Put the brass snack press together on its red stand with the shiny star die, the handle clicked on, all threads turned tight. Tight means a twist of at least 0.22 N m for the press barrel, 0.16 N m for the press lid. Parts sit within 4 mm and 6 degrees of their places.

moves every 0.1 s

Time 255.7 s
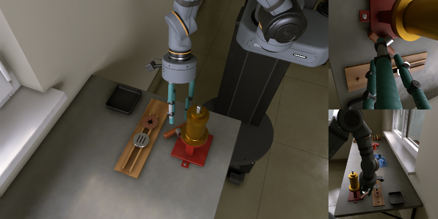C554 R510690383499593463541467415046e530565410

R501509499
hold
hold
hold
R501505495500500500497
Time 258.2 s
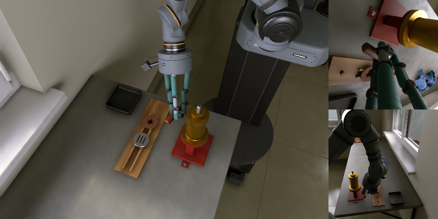C554 R510685385508584447579462452029e526568418

R500467515478460517500
R500465512476461519500
R502463506475463522500
R505462500473465523500
R507463493472468525500
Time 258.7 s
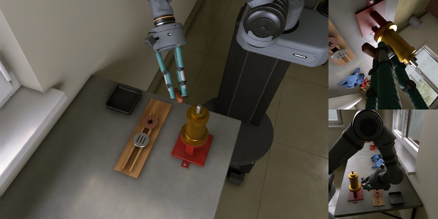C554 R512666389523562425596495526029e521568433

R508465487471471527500
R509467481469474529500
R510469478468476530500
R511470476467479531500
R511472475467482532500
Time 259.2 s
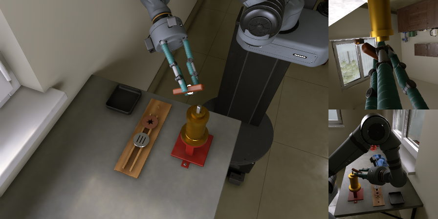C554 R517649378534532411561564546029e516571435

R511473474466486532500
R511475474466489532500
R509485477469492530500
R508498482473495526500
R504507489480498519500
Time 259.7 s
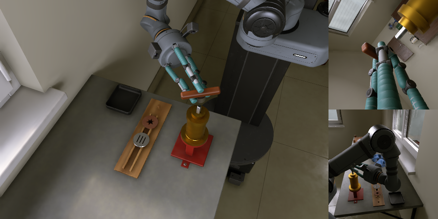C554 R522642366540501408510599506029e508582431

R501511496487500513500
R500508500494500507500
hold
hold
R501500500
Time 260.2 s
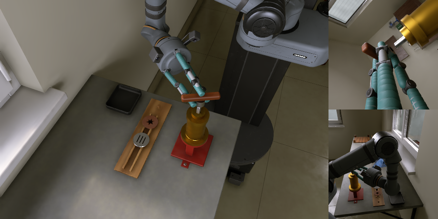C554 R522645366540497408501600498029e504589431

hold
R500502500
R500504500
R500505500
R500505500
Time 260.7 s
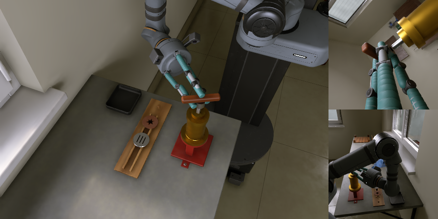C554 R522646366540497408501600497029e503590431

R500505500
R500505500
R500505500
R500506500
R500506500
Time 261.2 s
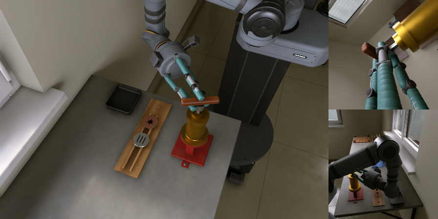C554 R522649366540497408501600497029e502593431

R500505500
R500505500
R500505500
R500505500
hold
hold
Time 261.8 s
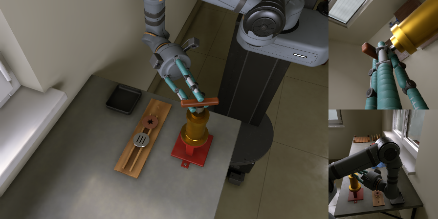C554 R522650366540497408502600497029e501595431

R500503500
R500501500
R500499500
R500497500
hold
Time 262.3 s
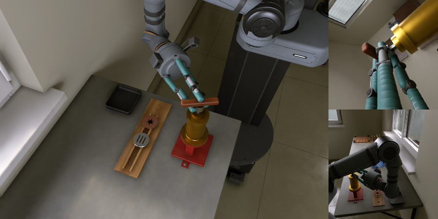C554 R522650366540498408501600498029e502594431

hold
hold
R500499500
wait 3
R500501500
R500502500
R500502500
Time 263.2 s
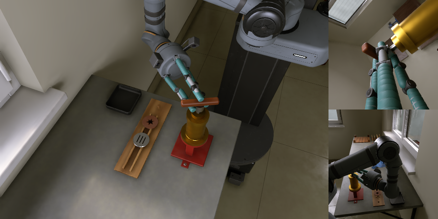C554 R522650366540497408501600498029e502594431

R500502500
hold
hold
hold
R501501500500500500516
hold
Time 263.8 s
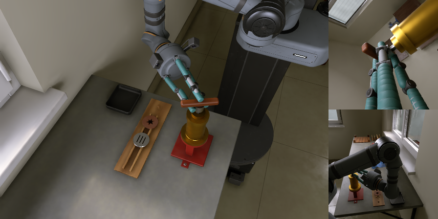C554 R522650366540497408501600497030e501594431

hold
R500500500
hold
hold
R497500506
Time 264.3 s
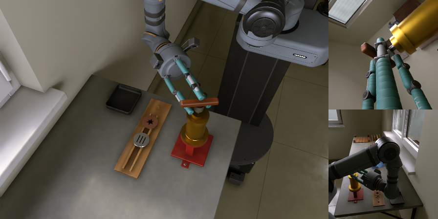C554 R522651366540497408501600497046e501594431

R492500518
R489498525502500502500
R489493525507500504500
R492488518511500505500
R496485511513500505500
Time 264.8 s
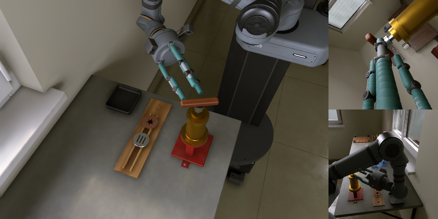C554 R518648377539508408497600507045e505586438

R497484506514500506500
R498484504514499506500
R498484504514499506500
R498484504513500506500
R498485504512500506500
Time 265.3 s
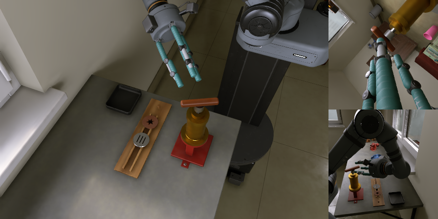C554 R516640379538534414487594531045e522565431

R499487503511500505500
R499491502507500503500
R499496501
R499499501500500500500
hold
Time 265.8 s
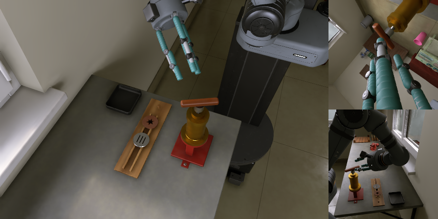C554 R516635381535548419481588544045e530558428

hold
hold
hold
hold
hold
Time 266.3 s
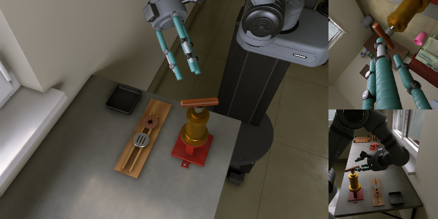C554 R516635381535547419481588544046e530558428

hold
hold
hold
hold
hold
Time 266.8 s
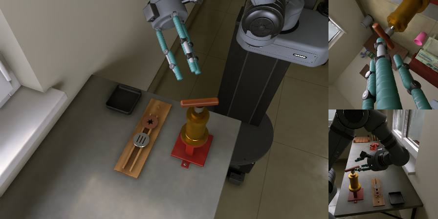C554 R516635381535547419481588544046e530558428

done
